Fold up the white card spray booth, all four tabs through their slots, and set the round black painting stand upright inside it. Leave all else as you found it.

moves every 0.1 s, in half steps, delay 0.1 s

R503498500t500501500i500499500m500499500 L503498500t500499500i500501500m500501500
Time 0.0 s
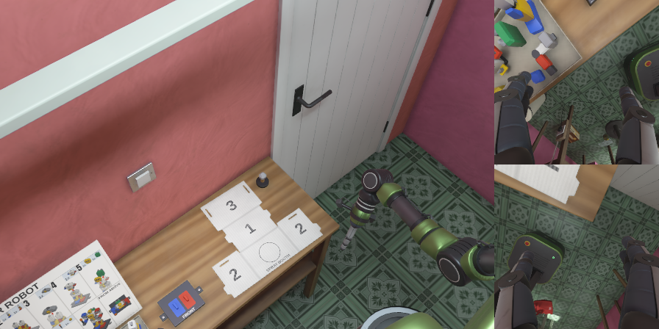C557 R583884427491599507541497591126t500425646i512574647m488574647e636809366 L433884318492599510599509492126t500575645i512426647m488426647e499796296

R502498501499502502500t500509500i500491500m500491500 L512498505502500501500t500491500i500509500m500509500
R499498504497508503500t500512500i500488500m500488500 L524496512504498501500t500488500i500512500m500512500
R495498509494516508500t500511500i500489500m500489500 L548498527507494501500t500489500i500511500m500511500
R490498515490526512500t500510499i500490499m500490499 L573498543512492502500t500489500i500511500m500511500
R486496520487534515500t500511500i500489500m500489500 L597500558515490504500t500494500i500502500m500502500
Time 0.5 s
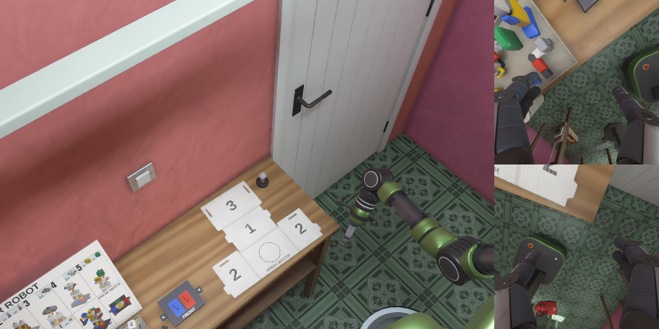C557 R582884428489599506546500589107t500437646i512561647m488561647e636809366 L437884321491599512599510495108t500563646i512438647m488438647e504799296

R485496524486538517500t500511500i500489500m500489500 L609500566517488504500t500493501i500505501m500505501
R484494526485538518500t500512500i500488500m500488500 L615500568519488505500t500498500i500503500m500503500
R484496526485540518500t500511500i500489500m500489500 L614500570520488504500t500496500
R482496524485540518500t500511500i500489500m500489500 L614502570520488504500i500503499m500503499
R484496523485540518500t500511500i500488500m500488500 L612502568520486504500t500500499i500500499m500500499
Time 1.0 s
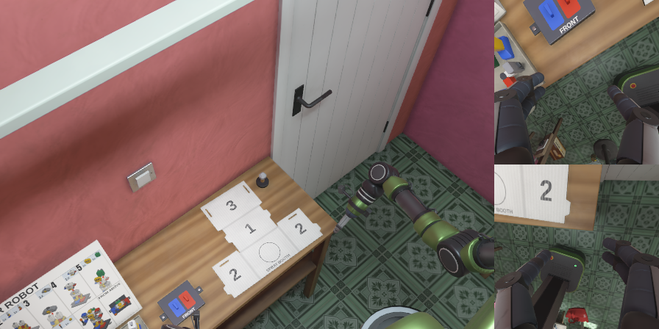C557 R578883433477597499567516572074t500454646i512545647m488545647e637807371 L460885336486596523599513504094t500556646i512445647m488445647e528811294

R484496523485540518500t500512500i500488500m500488500 L612502568519486503500t500490500i500508500m500508500
R484496523485540518500t500512500i500488500m500488500 L614502567519488503500t500500499i500501500m500501500
R484496523485540518500t500504499i500497499m500497499 L612500568520488504500t500491500i500508500m500508500
R482496524485540518500t500512497i500491498m500491498 L614502570520488504500t500504500i500498500m500498500
R481496523486540517500t500503499i500498499m500498499 L612500568520488504500
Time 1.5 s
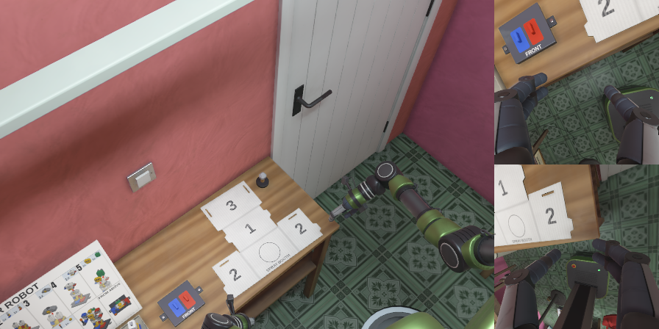C557 R573883439464593497582533547047t500468645i512531646m488531646e638806373 L484885351481592534598515516082t500550646i512450647m488450647e549815288

R481496523486540517500t500511498i500491499m500491499 L612502568520488504500
R482496521486540517500t500498501i500501501m500501501 L612502568520488504500
R482496521485540518500t500506499i500495500m500495500 L612502568520488504500
R483496520485538518500t500496502i500502501m500502501 L612502568521488502500
R483498520486538517500t500497501 L612502568521488502500
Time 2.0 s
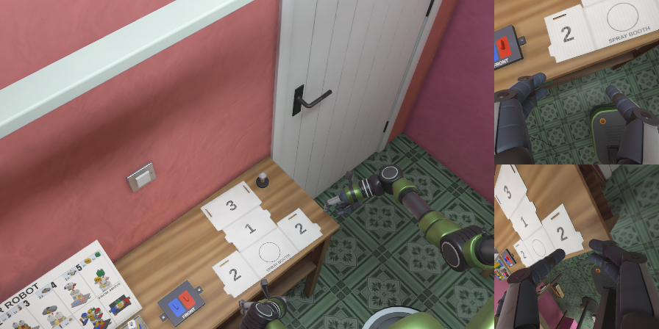C557 R569882444452588499586548517033t500475644i512526646m488526646e639806374 L507885366474586544595515527090t500554646i512447647m488447647e563815277

R486498517488532514500 L612502568520488504500
R488498511491524511500 L612502568520488504500
R492496506495514506500i500501500m500501500 L611502570520488504500
R497498503499508504500 L613504571520488504500
R500498500 L611504570520490504500
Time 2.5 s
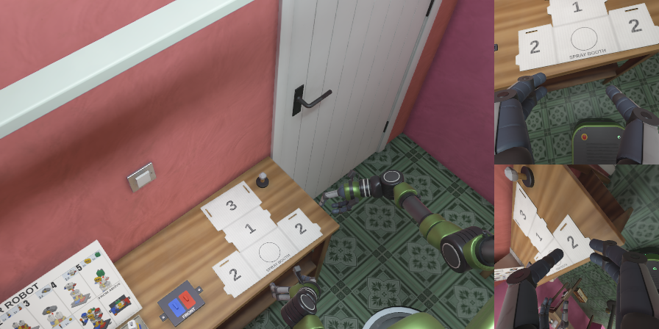C557 R566881447445583502583555497039t500471645i512527646m488527646e639806373 L531886381467579552592513538090t500554646i512447647m488447647e562814268

L607502569520490504500
R501498498500500500500 L593502557517492504500
L570500544514494502500
L543500526
L521498512
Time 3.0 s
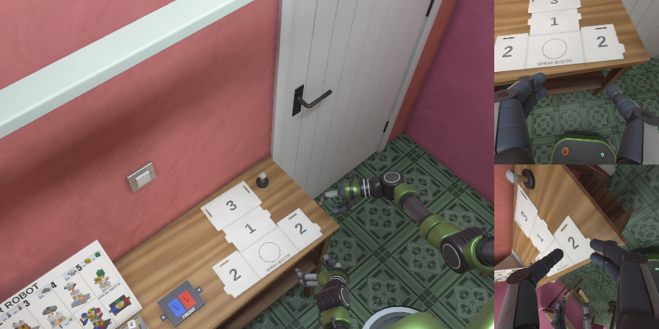C557 R566882447444583503583556496039t500471645i512528646m488528646e639807373 L550886393461571559588510546090t500554646i512447647m488447647e555815271

hold
hold
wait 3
R500496497 L500498497
hold
hold
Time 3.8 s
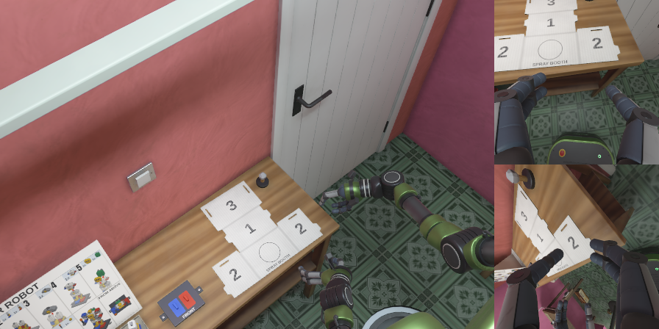C557 R566881447444583502583556496039t500471645i512528646m488528646e639807373 L552886395461570560588510546090t500554646i512447647m488447647e555815272

hold
B501500501
B509503507
B521508517
B534514528
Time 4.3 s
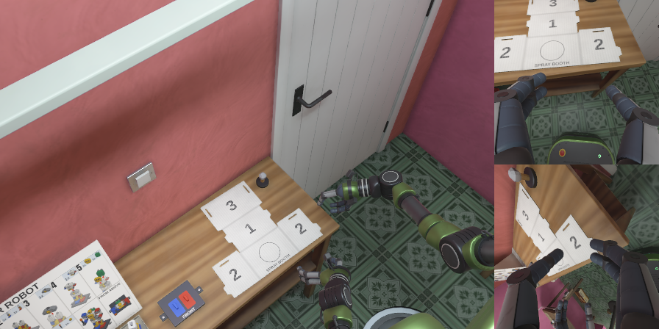C557 R563881447444583502583556498039t500471645i512528647m488528647e638807373 L549886395460570559588510547090t500554646i512447647m488447647e554815273

B541517534
B544518536
B540516533
B531512526
B517506514
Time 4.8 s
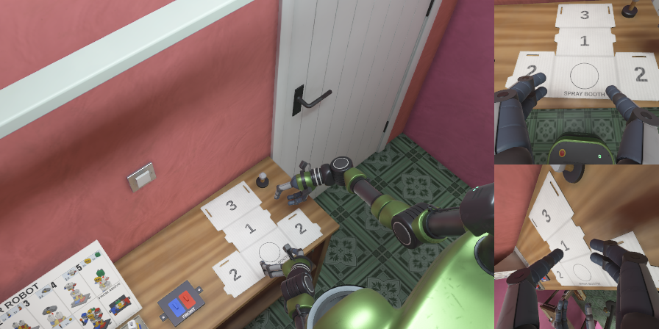C557 R525882456445583495583555507039t500471645i512528647m488528647e611807390 L518887402454571554582509557090t500554646i512447647m488447647e540815280

hold
hold
hold
hold
L493504505
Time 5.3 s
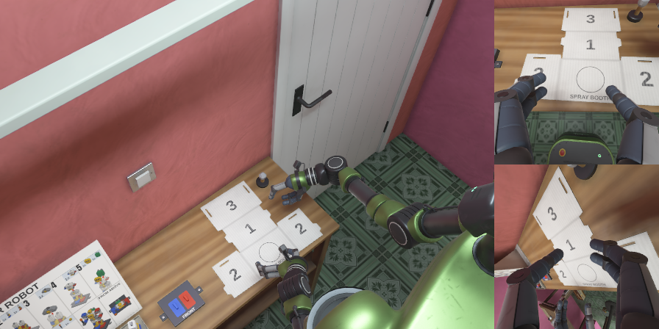C557 R523881454444583494582556509039t500471645i512528646m488528647e606807391 L517886400453570554581510558090t500554646i512447647m488447647e537815280

hold
hold
hold
hold
hold
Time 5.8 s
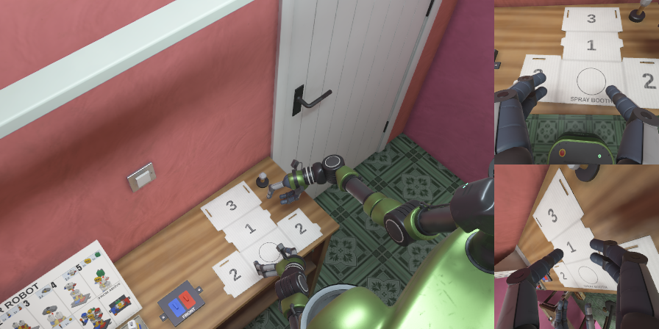C557 R522881456445583494583556509039t500471645i512528647m488528647e606807392 L515886401453571553581510558090t500554646i512447647m488447647e537815281

hold
hold
hold
hold
R503496497e503510497 L503496497e500508497
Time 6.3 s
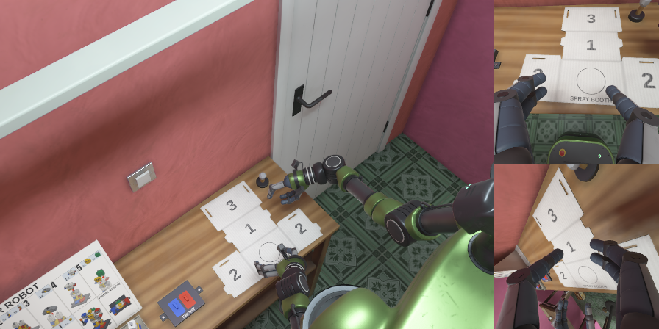C557 R522881456444583494583556508039t500471645i512528647m488528646e606807392 L516886401453571553581510558090t500554646i512447647m488447647e537815281

Re504518493 Le501514496
Re506528490 Le501522493
Re506534490 Le501528493
Re506540487 Le502532491
R500498497e507546485 Le501538490
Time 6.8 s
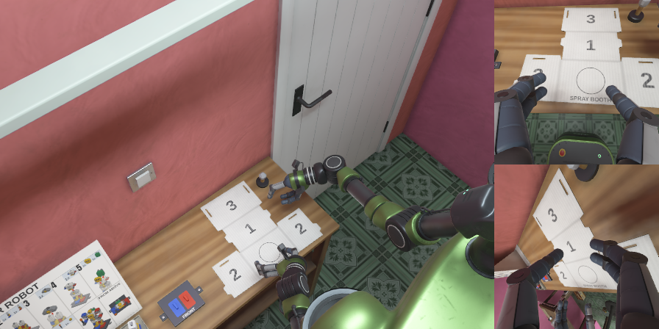C557 R522881455445583494583556509039t500471645i512528647m488528647e607813390 L516886401453571553581510558090t500554646i512447647m488447647e537819279

Re507550485 Le502542488
Re507554485 Le502546488
Re507556488 Le501548490
Re506556490 Le502550491
Re505556491 Le501550493
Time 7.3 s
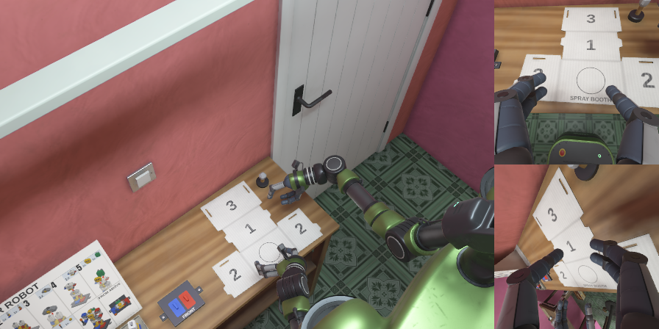C557 R522881455444583494583556509039t500471645i512528647m488528647e608822387 L516886401453570553581510558090t500554646i512447647m488447647e537827277

Re504556493 Le501552493
Re504556493 Le501552496
Re504556495 Le501552496
Re503554497 Le501552498
Re501554498 Le500552500
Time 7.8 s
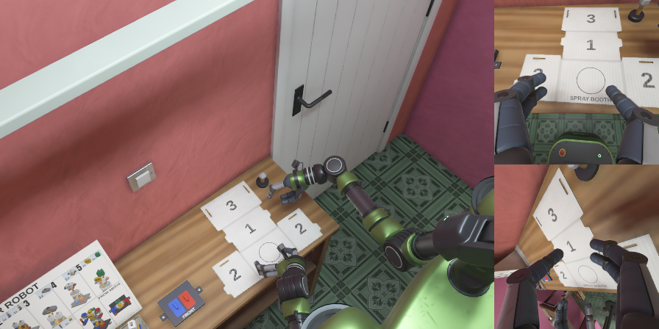C557 R522881455444583494583556508039t500471645i512528647m488528647e610834385 L516886401453571553581510558090t500554646i512447647m488447647e538837275

Re500552500 Le500552500
Re500548500 Le500548503
R501500498e499540502 Le500542503
Re499532502 L500500500e500534503
Re499524502 Le500526503
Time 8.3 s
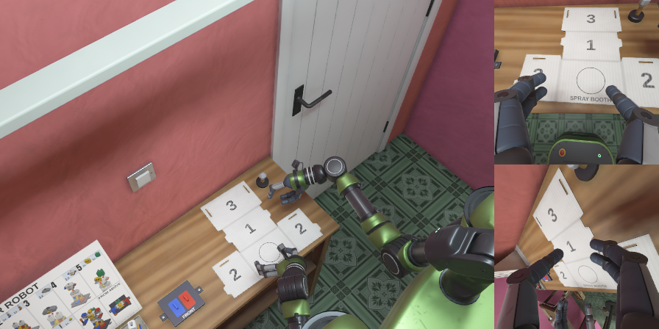C557 R522881455445583494583556509039t500471645i512528646m488528646e610844385 L516886401453571553581510558090t500554646i512447647m488447647e538848275

hold
hold
hold
hold
R492504509 L499512507
R483510520 L498526521
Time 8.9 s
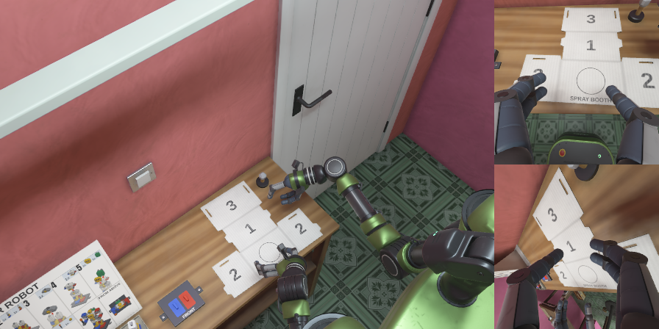C557 R522881456444583494583556508039t500471645i512528647m488528646e610847385 L516886401453570553581510558090t500554646i512447647m488447647e538851276

R467522540 L495554537
R453536552 L495576546
R441552555 L496580536
R441566545 L499568517
R452568523 L500550503
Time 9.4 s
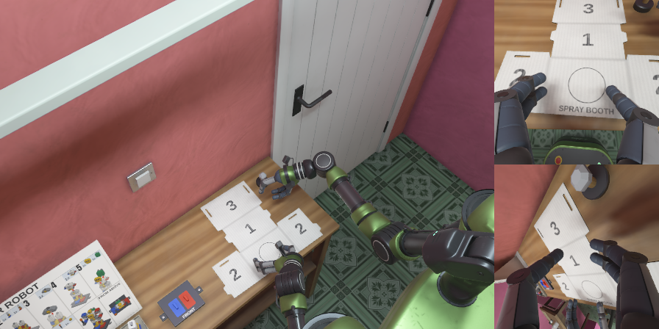C557 R512890466444583494582556508039t500471645i512528647m488528646e602841397 L515900409453571553581510558090t500554646i512447647m488447647e537852283

R467560501 L503538497
R481544492 L503526497
R488528490 L501526496
R494516495 Lt500502500
hold
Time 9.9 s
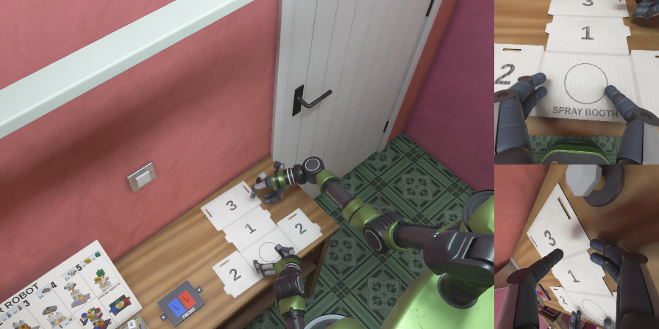C557 R507899465444583494582556509039t500471645i512528647m488528646e597837401 L515903409454569555581507559088t500552646i512447647m488447647e537852283

R499502502 L500524494493498502500t500503500
Lt500504500
Lm500501500
Lt500505500
hold
Lt500506500
hold
R502500501 Lt500507500m500501501
hold
R500502503
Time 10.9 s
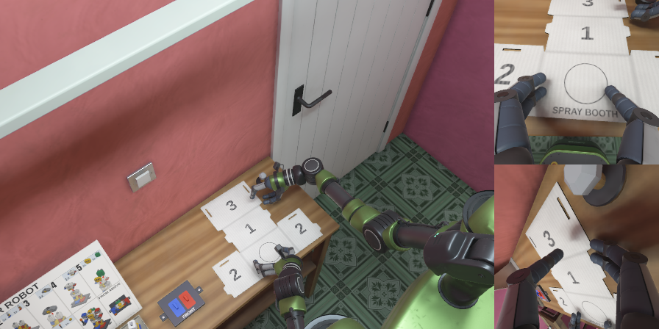C557 R507899465444583494582556509039t500471645i512528646m488528646e597837401 L515903409454569555581507559088t500552645i512447647m488447646e537852283

Lt500507500m500501501
hold
L501524496493500502500t500508500
R500498500
R498502499
R494512495500498500500 L500526497t500509499m500501500
R488516493
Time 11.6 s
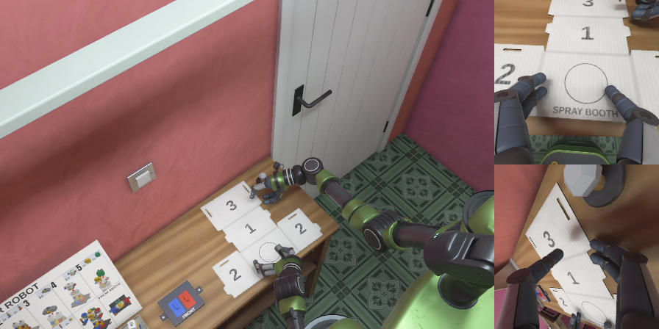C557 R507900466444583494582556509039t500471645i512528647m488528647e597837401 L515903409453569555581507559088t500552646i512447647m488447647e537852283

R486512491 L500528497
R486506491 Lt500510499
R488502493
R489502491502498501500
R493500489504494501500 Lt500511499
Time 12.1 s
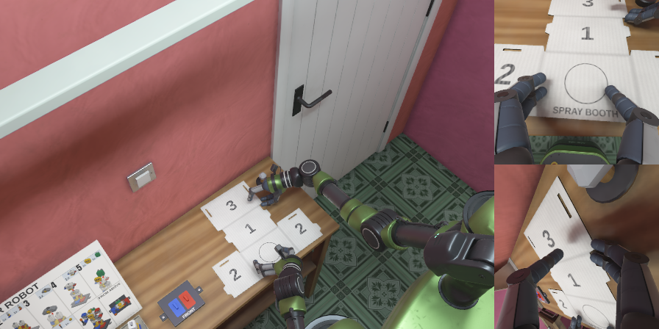C557 R505901464445583494582556509040t500471645i512530646m488528647e595836402 L515903409453569556581507559088t500553646i512447647m488447646e537852283

R497500487515490504500i500496500
R500500484524490509500i500495500
R501500483532494514500i500493500 Lt500512499
R501498483537504518500i500492499
R502496486533516523500i500490499 Lt500513498
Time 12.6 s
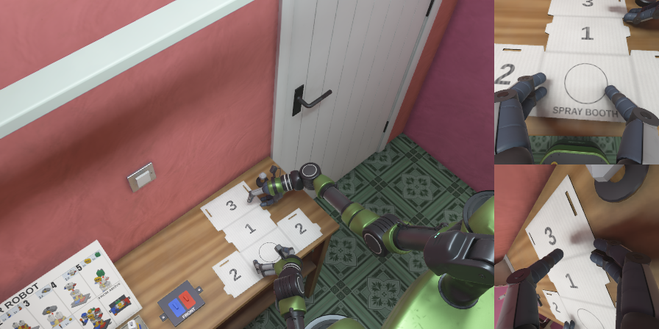C557 R504901463442581502580557521042t500471645i512533647m488528647e597839398 L515903409454569556581507559088t500552646i512447647m488447646e537852283

R502496488525528526500i500488498
R501494493512534529500i500487498
R501492496500536531500i500486497 Lt500513498m500500501
R503490497494536532500i500486497
R507488495493536530500i500485496
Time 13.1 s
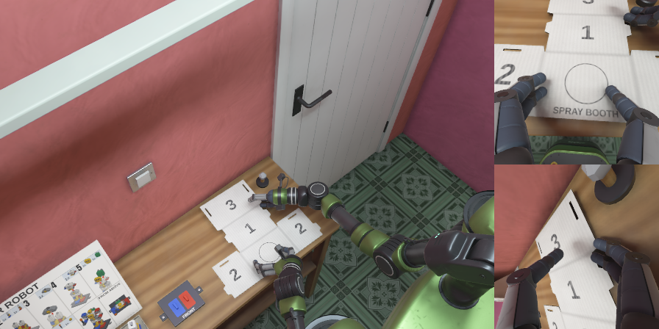C557 R505899462431567528572568515042t500471645i512532648m488529646e606847383 L515903409453569555580507559089t500553646i512447647m488447646e537852283

R511488491494534529500 L501526496t500513498
R513484490496528530500i500499500m500496500
R513486490498520527500i500507502 Lt500513498
R509492492i500508502m500493499
Ri500506501m500493498
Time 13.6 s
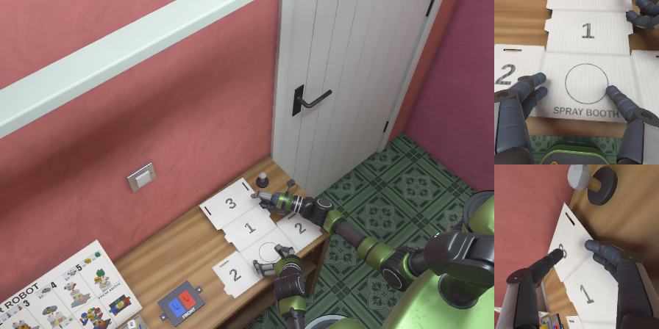C557 R507895462426553542558581500039t500471645i512523646m488532648e610850376 L515903409453569555580507560090t500554645i512447647m488448647e537852283

Rm500492498 Lm500499500
Rm500492498
hold
R500498494497500503500m500492497
R502490491498498506500m500491497
R505476488497496510500 Lm500499501
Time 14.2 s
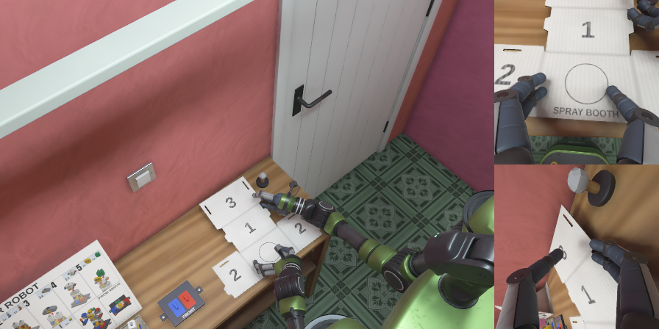C557 R508895462426552542557582500040t500471645i512527646m488530648e610850376 L515903409453569555580507559090t500554645i512447647m488447646e537852283

R512458479499494520500
R522444471502492528500m500492497
R529438462507488532500m500492498
R533438455510486532500 Lm500499501
R530446455515476526500 Lt500512499
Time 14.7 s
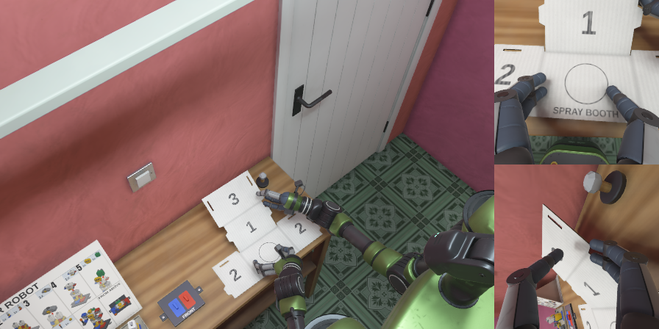C557 R511887458418541540546589504039t500471645i512527646m488527646e614851372 L515903409453569555580507560090t500554645i512447647m488447647e537852283

R526456457519470521500
R521466463525464513500 Lm500498500
R518472466528464510500 Lt500511498
R514478470532464506500 Lt500501500i500502500m500501500
R513484472531464503500m500490498 Lt500494500i500505500m500504500
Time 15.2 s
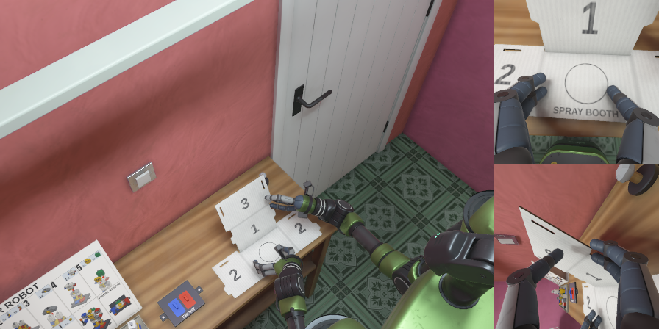C557 R517877450407524527531592525041t500471645i512528646m488530646e617851370 L515903409453569555580507560091t500555646i512447647m488447647e537852283

R511490475533466501500m500489498 Lt500489500i500508500m500508500
R511496478534466500500 Lt500491500i500506500m500508500
R508500481536468501500m500488498 Lt500494501i500501501m500507501
R507502482538468501500 Lt500497501i500498500m500505501
R506502484538470501500 Lt500498501i500496500
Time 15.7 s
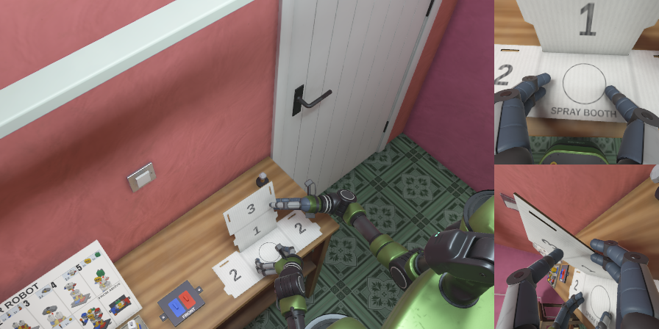C557 R520876445402519509521582553040t500471645i512528646m488528646e615850377 L515903410453569555580507559085t500552645i512454647m488446646e537852284

R504502485541472501500m500491499 Lt500499501m500504501
R506504487541476501500m500492499 Li500497500m500503501
R507506488541478504500m500493499 Lt500500501
R506506490543480505500 Li500498500
R505508491543480505500m500495499 Lm500502500
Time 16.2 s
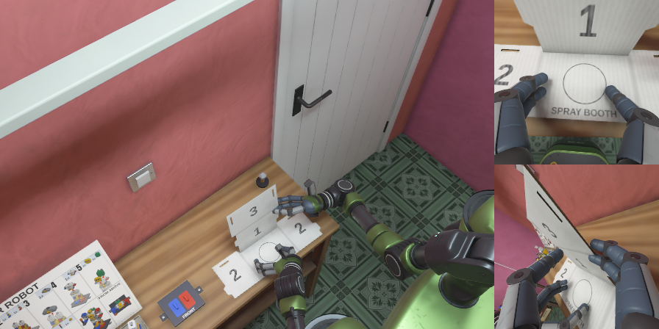C557 R522876442402518496508562578038t500471645i512528646m488525646e612848385 L515903410453569555580507559088t500553645i512449647m488446646e537852284

R505508491543482505500m500496499
R504510493545484506500m500497499
R502512491545486506500m500498499
R501512493545488506500m500499499 Li500499500m500501501
R501512493545488506500m500501500 Lt500501500
